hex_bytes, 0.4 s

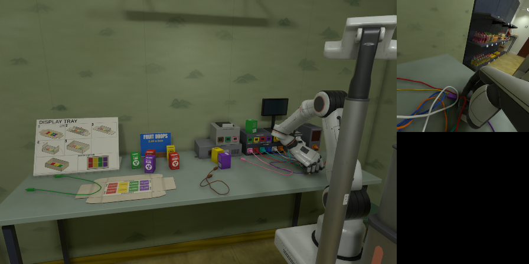R 640 571 1230, 34 91 25, 66 -4 -75, 0, tips 25 56 154, 27 75 156, 9 64 89, -14 61 79, -31 59 72. Base. Camera 1391, 0 27 96, 100 -1 0

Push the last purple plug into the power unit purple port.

66A80C71A7F98018FFFFF80A8147FB800800800800800800800800800800800800800800800
